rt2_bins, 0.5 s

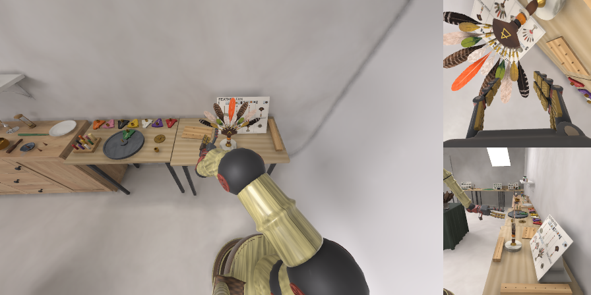R 669 382 254, 99 8 -13, -15 66 -73, 80. Base. Camera 51 210 938, 61 11 -79, 17 -98 0

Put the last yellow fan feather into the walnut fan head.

1 128 128 128 128 128 128 100 128 128 128
